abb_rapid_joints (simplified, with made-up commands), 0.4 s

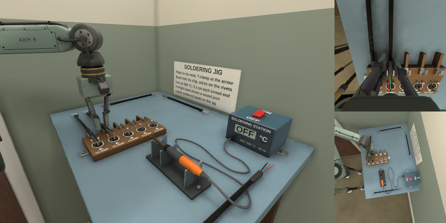R joints -102 108 71 133 -116 -91 -119, 504 165 42, 0 0 -100, 100 -8 0, 16. Torso joints 524. Base. Camera 325 -343 283, 62 68 -38, 74 -68 0
MoveAbsJ [-102.0,108.2,70.9,132.6,-115.9,-91.2,-119.4], v10, fine, tool0;
g_MoveTo 16.3;
Set_torso [524.3];
Set_base [0.0,0.0,0.0];

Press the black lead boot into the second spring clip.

MoveAbsJ [-102.1,108.8,69.8,132.0,-117.0,-91.7,-119.2], v20, fine, tool0;
g_MoveTo 16.9;
Set_base [0.1,0.2,0.0];
